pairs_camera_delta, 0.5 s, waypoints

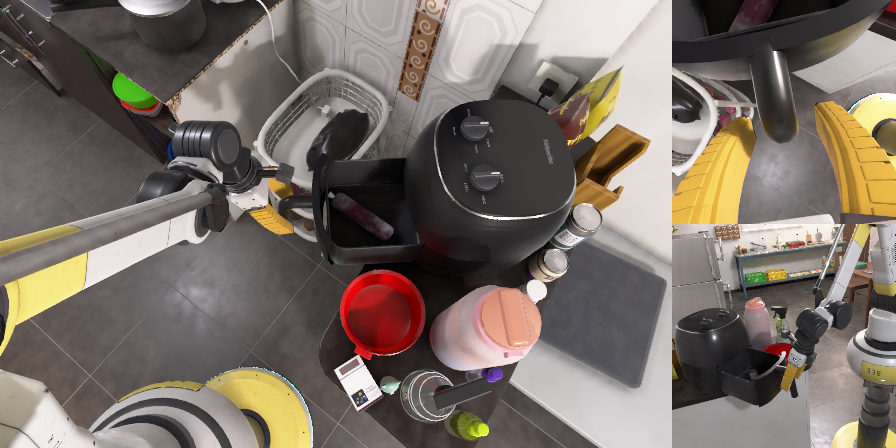R -99 -26 833, 33 33 89, 5 93 -37, 59. Camera 862, 2 -37 -93

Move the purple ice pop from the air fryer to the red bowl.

position x=+0 y=+0 z=-1 rotation rx=+0.0 ry=+0.0 rz=+0.1 grip=+11
